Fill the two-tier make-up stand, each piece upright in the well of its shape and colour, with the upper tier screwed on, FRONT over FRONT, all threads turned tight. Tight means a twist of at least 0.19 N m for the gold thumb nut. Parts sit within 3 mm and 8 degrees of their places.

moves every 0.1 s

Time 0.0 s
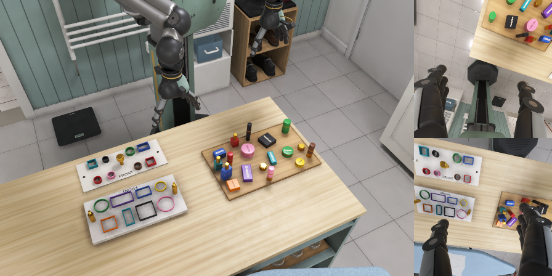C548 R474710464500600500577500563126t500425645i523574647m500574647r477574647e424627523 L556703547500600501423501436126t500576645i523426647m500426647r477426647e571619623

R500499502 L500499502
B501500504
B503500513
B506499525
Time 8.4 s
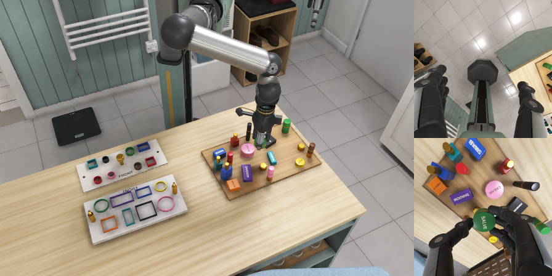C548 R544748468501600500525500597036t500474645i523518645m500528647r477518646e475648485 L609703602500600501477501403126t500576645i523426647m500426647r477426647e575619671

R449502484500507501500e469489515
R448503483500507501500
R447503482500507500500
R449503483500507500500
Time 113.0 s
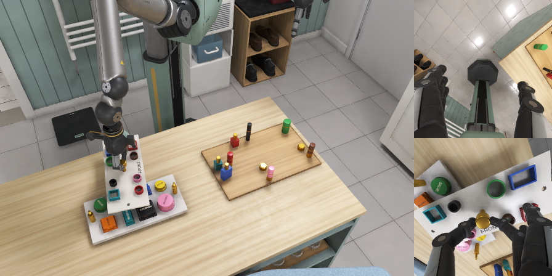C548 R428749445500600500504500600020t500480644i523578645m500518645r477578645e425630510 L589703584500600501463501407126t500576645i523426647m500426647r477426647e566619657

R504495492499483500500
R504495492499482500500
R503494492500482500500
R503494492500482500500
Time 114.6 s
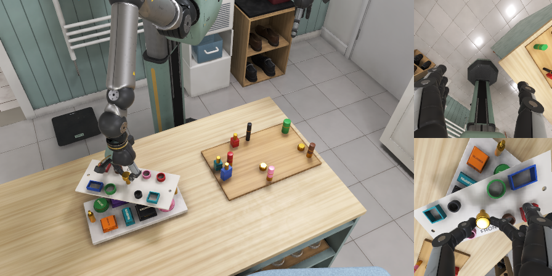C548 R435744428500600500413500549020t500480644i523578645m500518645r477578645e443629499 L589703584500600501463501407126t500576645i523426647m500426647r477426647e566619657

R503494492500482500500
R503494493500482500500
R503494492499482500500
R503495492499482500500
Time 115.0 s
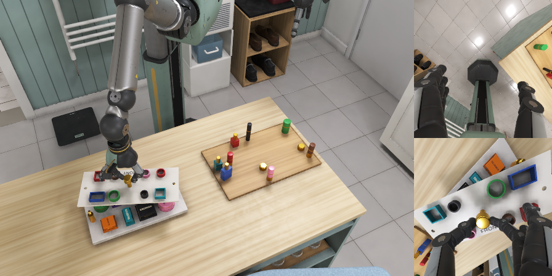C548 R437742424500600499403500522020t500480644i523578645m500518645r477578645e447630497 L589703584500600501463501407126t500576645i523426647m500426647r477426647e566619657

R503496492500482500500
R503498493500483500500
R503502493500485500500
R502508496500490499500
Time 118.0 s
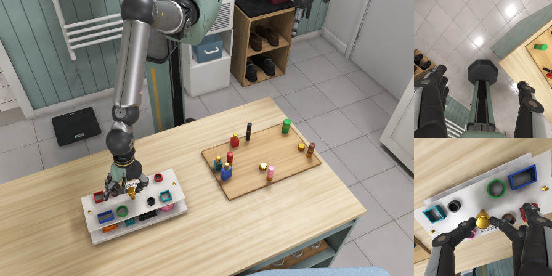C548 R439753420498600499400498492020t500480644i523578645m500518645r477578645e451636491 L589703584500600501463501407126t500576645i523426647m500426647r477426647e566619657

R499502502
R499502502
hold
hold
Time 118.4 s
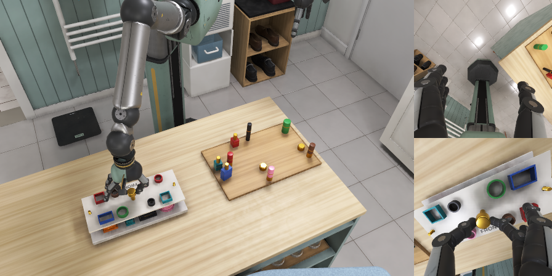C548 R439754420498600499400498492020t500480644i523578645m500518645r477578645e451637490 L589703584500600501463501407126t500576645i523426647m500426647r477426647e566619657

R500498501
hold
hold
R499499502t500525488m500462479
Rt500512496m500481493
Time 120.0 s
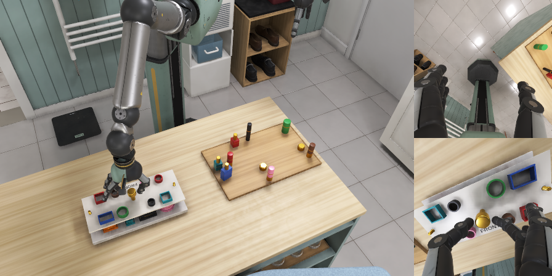C548 R439753420498600499400498492033t500474644i523585642m500524646r477586641e451637490 L589703584500600501463501407126t500576645i523426647m500426647r477426647e566619657

R500479502t500499501i500513491r500514490
R499481502i500512491r500510492
R499489502m500501500r500507495
Ri500505495r500504497
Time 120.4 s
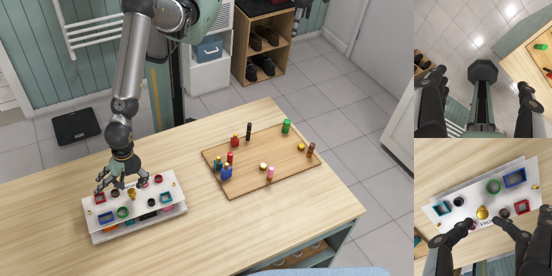C548 R439746420498600498400498492035t500473645i523600632m500525646r477600631e452633493 L589703584500600501463501407126t500576645i523426647m500426647r477426647e566619657

R500499501r500502498
Ri500502499r500501499
hold
B499498506
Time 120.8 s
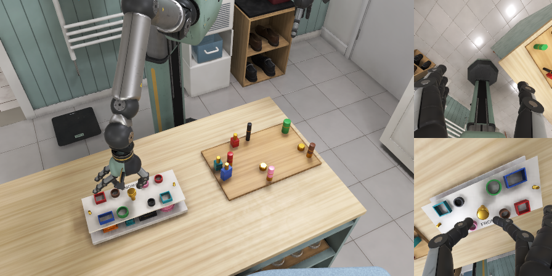C548 R439746420498600499400498492035t500473645i523603629m500526646r477602629e452633493 L589703584500600501463501407126t500576645i523426647m500426647r477426647e566619657

B498495521
R499499501 B498490539
B497487553
B497485560
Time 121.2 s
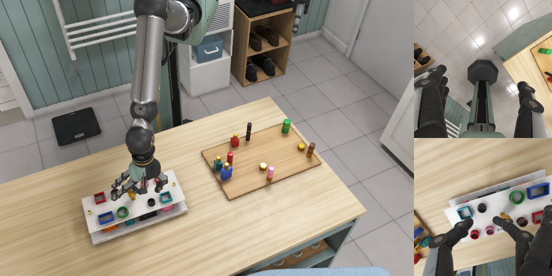C548 R458746414499600498402498481035t500473645i523603629m500526646r477603629e463633488 L590703593500600501474501404126t500576645i523426647m500426647r477426647e560619664

B497485559
B497487553
B497491540
R498498502500500500500 B499495524
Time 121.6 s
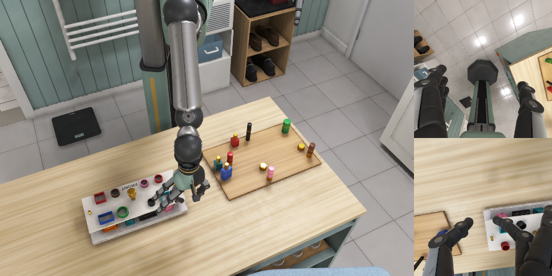C548 R488746410499600498406498466035t500473645i523603629m500526646r477603629e482633483 L590703607500600501489501401126t500576645i523426647m500426647r477426647e549619672

hold
hold
hold
R499499501
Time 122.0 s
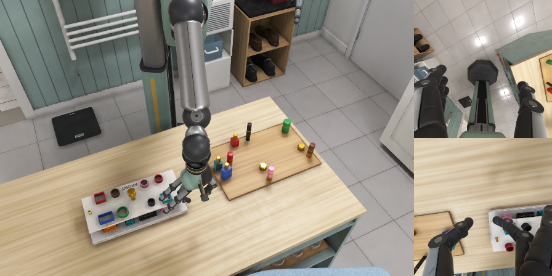C548 R491746410498600498407498464035t500473645i523603629m500526646r477603629e484633483 L590703609500600501491501400126t500576645i523426647m500426647r477426647e548619673

hold
hold
hold
R507496508500502500500t500501500m500499501
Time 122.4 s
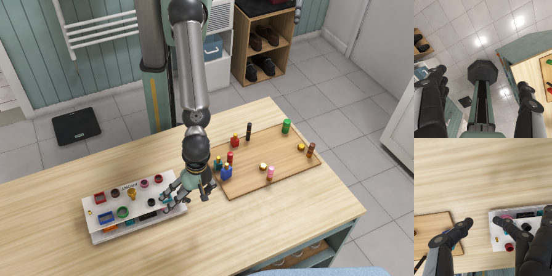C548 R492746410499600498406498465035t500473645i523603629m500526646r477603629e484633483 L590703609500600501491501400126t500576645i523426647m500426647r477426647e548619673

R515494515500504500500
R525496524500505500500m500499500
R533499531500507499500
R536500533500508499500
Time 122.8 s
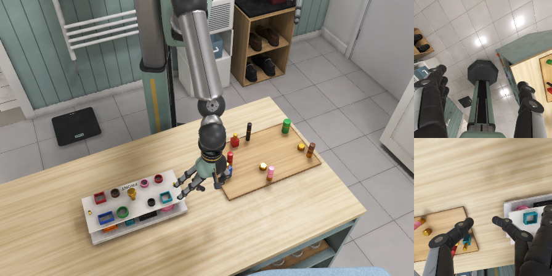C548 R504745421499600498403499474033t500473645i523603629m500525647r477603629e486628487 L590703609500600501491501400126t500576645i523426647m500426647r477426647e548619673

R536500533501508500500
R537501533501508500500
R538501534500509499500e498498502
R537501534500508499500e487504495
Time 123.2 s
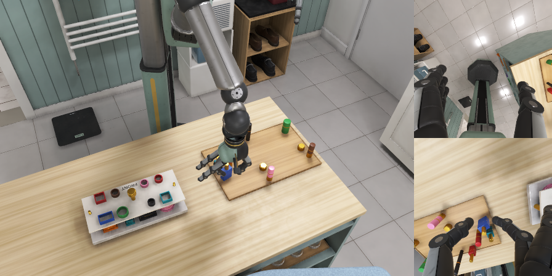C548 R521746436500600499401499487033t500473645i523603629m500525646r477603629e487625491 L590703609500600501491501400126t500576645i523426647m500426647r477426647e548619673

R536500534501508499500e487509490
R536500533501508500500e493512488
R538501533500508500500e500513488
R537501533500508499500
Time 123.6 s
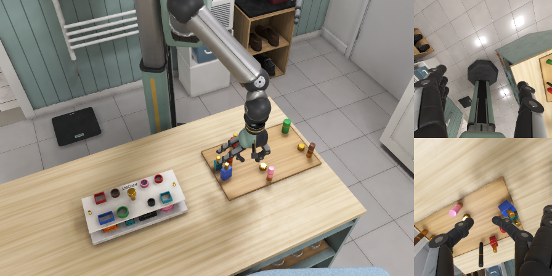C548 R538747450500600499400500499033t500473645i523603629m500525646r477603629e483629487 L590703609500600501491501400126t500576645i523426647m500426647r477426647e548619673

R537503533500508499500
R531513529500507500500
R524525523501506500500
R514535514
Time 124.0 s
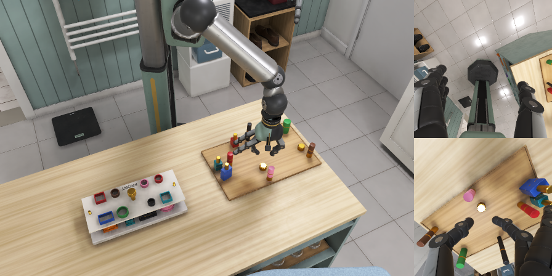C548 R551755461500600500400500509033t500473645i523603629m500525646r477603629e492634483 L590703609500600501491501400126t500576645i523426647m500426647r477426647e548619673

R504536505500501499500
R500529501
R499518501
R498507502
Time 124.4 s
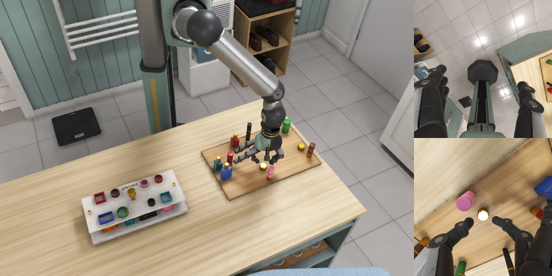C548 R551767461500600500400500510033t500473645i523603629m500525646r477603629e496642479 L590703608500600501491501400126t500576645i523426647m500426647r477426647e548619673

R499501502
hold
hold
hold
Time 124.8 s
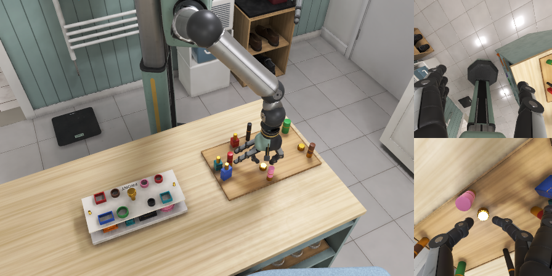C548 R551767462501600500400501510033t500473645i523603629m500525646r477603629e496642478 L590703609500600501491501400126t500576645i523426647m500426647r477426647e548619673

hold
hold
hold
R500499502
hold
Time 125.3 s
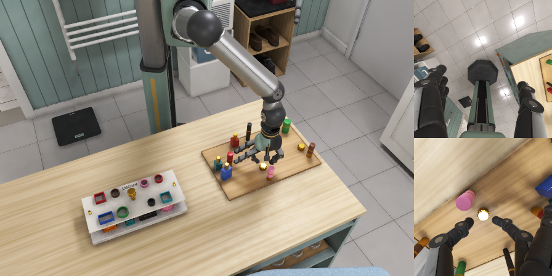C548 R552767462501600500400501510033t500473645i523603629m500525646r477603629e496642478 L590703609500600501491501400126t500576645i523426647m500426647r477426647e548619673

hold
hold
R499498501
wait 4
R498507501
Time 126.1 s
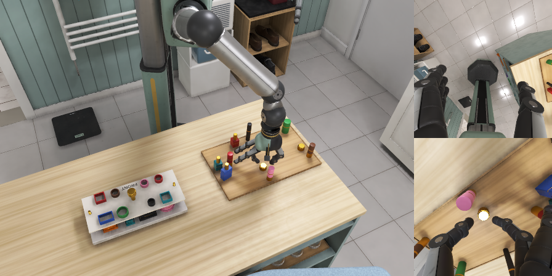C548 R552767462501600500400501510033t500473645i523603629m500525646r477603629e496642479 L590703609500600501491501400126t500576645i523426647m500426647r477426647e548619673

R498514501
R498515501
R499511500
R498506501
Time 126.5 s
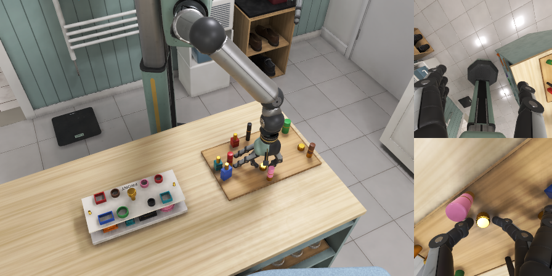C548 R551774462500600500400500510033t500473645i523603629m500525646r477603629e498646477 L590703609500600501491501400126t500576645i523426647m500426647r477426647e548619673

hold
hold
hold
R499499501499500500500t500502500m500499500
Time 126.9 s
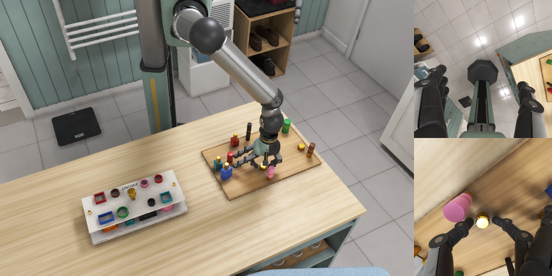C548 R551774462501600500400501510033t500473645i523603629m500525646r477603629e498647476 L590703609500600501491501400126t500576645i523426647m500426647r477426647e548619673

Rt500505500m500495500
Rt500505500
R499498501t500505500m500495500
Rt500505500m500495500
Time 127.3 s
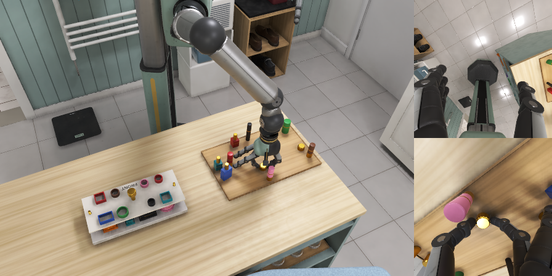C548 R551774462501600499400501510024t500478645i523603629m500520647r477603629e498647477 L590703609500600501491501400126t500576645i523426647m500426647r477426647e548619673

Rt500504499i500499501m500495499r500499501
Rt500506498i500495504m500491497r500495504
Rt500508497i500494505m500487495r500494505
Ri500494505r500494505
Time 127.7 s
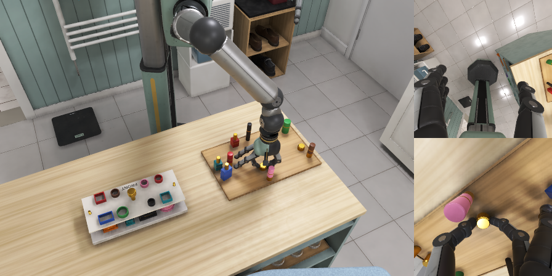C548 R551774462501600499400501510020t500480645i523598633m500518646r477598633e498646477 L590703609500600501491501400126t500576645i523426647m500426647r477426647e548619673

Rt500509497i500494505m500487496r500494505
R499497501i500494505r500494505
R499486501i500493505r500493505
R499473501i500493504r500493504
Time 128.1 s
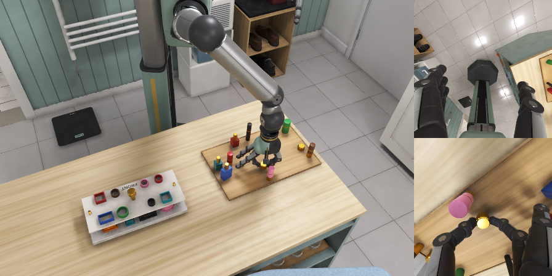C548 R551770461501600499400501510020t500480645i523591638m500518646r477591638e497645477 L590703609500600501491501400126t500576645i523426647m500426647r477426647e548619673

R499461501i500495503r500493504
R497453501500501500500i500494503r500493504
R486455497500504500500i500493504r500493504e481473516
R475462493500507500500
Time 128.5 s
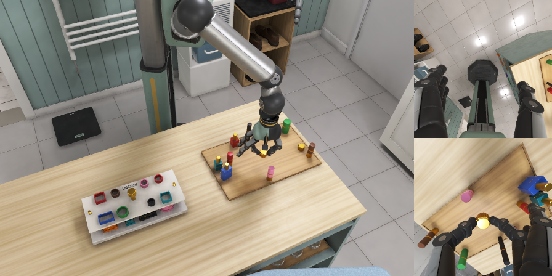C548 R547751460501600499401501514020t500480645i523584643m500518646r477583643e490634483 L590703609500600501491501400126t500576645i523426647m500426647r477426647e548619673

R464477488500510500500i500494503r500495502
R456493485501512500500
R452501484501513500500r500497501
R451503485500513501500
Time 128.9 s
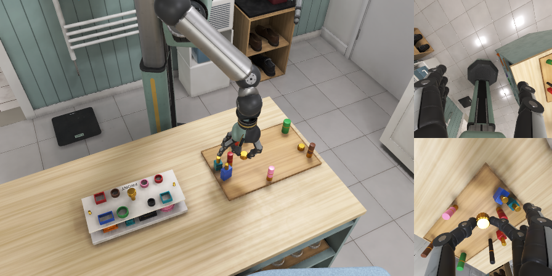C548 R528748453501600500405501532020t500480645i523579645m500518646r477579645e475630486 L590703608500600501491501400126t500576645i523426647m500426647r477426647e548619673

R452502485500513501500
R453502485500513500500
R453502485499513500500
R452503485499514501500
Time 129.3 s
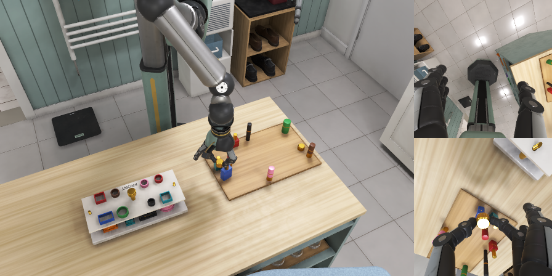C548 R508750446501600499414501550020t500480645i523579645m500518646r477578645e463629489 L590703609500600501491501400126t500576645i523426647m500426647r477426647e548619673

R452503484500514501500
R452503484500513500500
R452503484500513500500
R452502485500513501500
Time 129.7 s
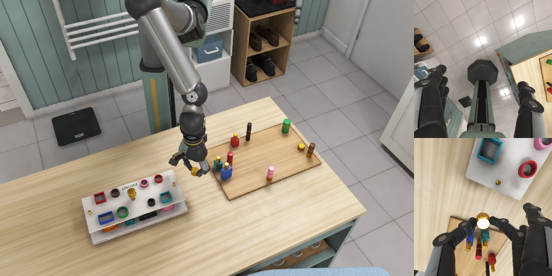C548 R486752438501600499426501567020t500480645i523579645m500518646r477578645e455630491 L590703609500600501491501400126t500576645i523426647m500426647r477426647e548619673

R456502486500512501500
R463502488499511500500
R475504492499508500500
R486506497
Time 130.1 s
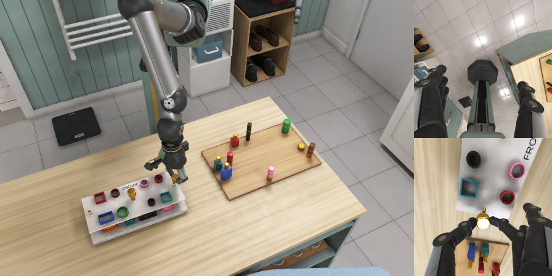C548 R473754434500600499436501577020t500480645i523579645m500518646r477578645e450632492 L590703609500600501491501400126t500576645i523426647m500426647r477426647e548619673

R494505499500501500500
hold
hold
R499499502
hold
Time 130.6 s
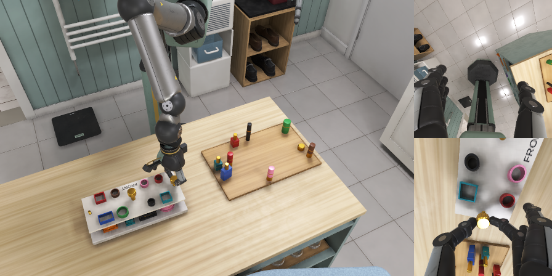C548 R472755433500600499436501577020t500480645i523579645m500518646r477578645e449633491 L590703609500600501491501400126t500576645i523426647m500426647r477426647e548619673

hold
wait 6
R498500501
R498500501500500501500
R498501501
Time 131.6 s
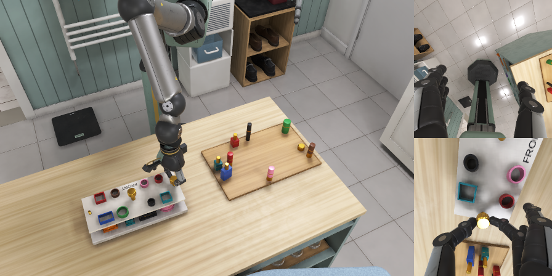C548 R472755433499600499436500577020t500480645i523579645m500518646r477578645e450633491 L590703609500600501491501400126t500576645i523426647m500426647r477426647e548619673

R499502501
R499502501
R499502501
R499503501
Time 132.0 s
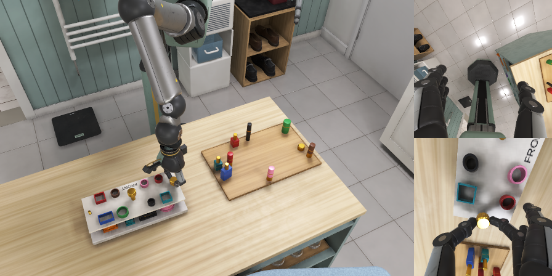C548 R471757433499600499436500577020t500480645i523579645m500518646r477578645e450633490 L590703609500600501491501400126t500576645i523426647m500426647r477426647e548619673

R499503501
R500503501
R500503501
hold
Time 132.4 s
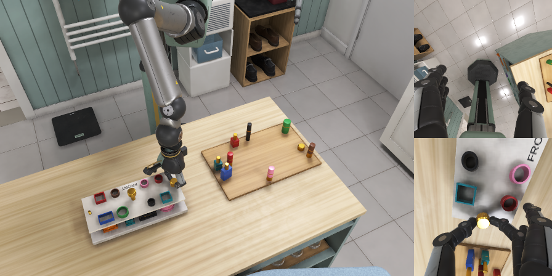C548 R472758433499600499436500577020t500480645i523579645m500518646r477578645e450635489 L590703609500600501491501400126t500576645i523426647m500426647r477426647e548619673

R499500501
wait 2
Rt500508498i500505498m500487495r500505498
Ri500506497r500506497
Ri500506497r500506497
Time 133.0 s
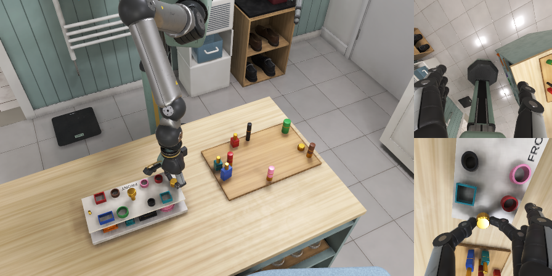C548 R472759433499600499436500577020t500480645i523583643m500518646r477581643e450635489 L590703609500600501491501400126t500576645i523426647m500426647r477426647e548619673

Rt500508497i500506497r500506497
Ri500506497r500506497
Ri500506497r500506497
Ri500502498r500505496
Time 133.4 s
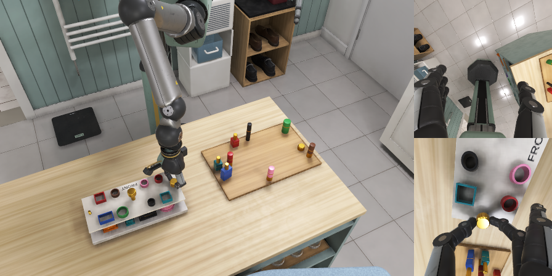C548 R472759433499600499436500577020t500480645i523590639m500518646r477589640e450635489 L590703609500600501491501400126t500576645i523426647m500426647r477426647e548619673

Ri500502499r500505496
hold
hold
R499499502500522499500
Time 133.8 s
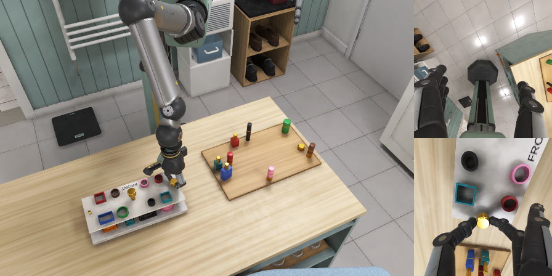C548 R472759433499600499436500577020t500480645i523590640m500518646r477593636e450635489 L590703609500600501491501400126t500576645i523426647m500426647r477426647e548619673

R499499502500544499500
R499499502500550500500
R499499502500550500500
R500499502500552500500
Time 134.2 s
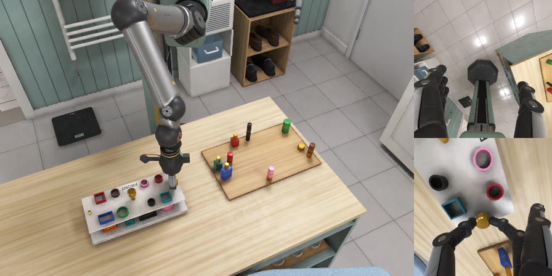C548 R471759433500600499503501600020t500480645i523590639m500518646r477593636e444639489 L590703609500600501491501400126t500576645i523426647m500426647r477426647e548619673

R500499501500551500500
R500499501500552500500
R500499501500551500500
R500499501500550500500
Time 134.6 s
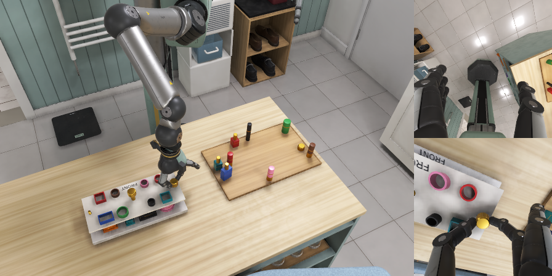C548 R472759433500600499573501568020t500480645i523590639m500518646r477593636e438644489 L590703609500600501491501400126t500576645i523426647m500426647r477426647e548619673

R500499501500551500500
R500499501500552500500
R500499501499551500500
R500499501499551500500
